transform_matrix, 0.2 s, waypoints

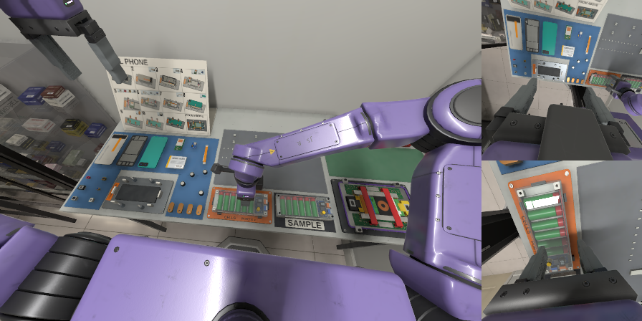R 312 16 863, 0 0 -100, 100 4 0, 59. L 406 347 1198, 0 0 -100, 0 -100 0, 94. Base. Head 7 58. Camera 118 9 1382, 53 7 -85, 12 -99 0
right matrix: -0.044 0.999 -0.001 0.312 0.999 0.044 -0.003 0.016 -0.003 -0.001 -1.000 0.863; gripper: 0.059
left matrix: 1.000 0.000 0.001 0.406 0.000 -1.000 0.000 0.347 0.001 0.000 -1.000 1.198; gripper: 0.094
base: 0.000 0.000 0.000
head: 0.124 1.011

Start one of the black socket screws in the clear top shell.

right matrix: -0.131 0.991 -0.001 0.360 0.991 0.131 -0.003 -0.004 -0.003 -0.001 -1.000 0.863; gripper: 0.019
left matrix: 1.000 0.000 0.000 0.406 0.000 -1.000 0.000 0.346 0.000 0.000 -1.000 1.198
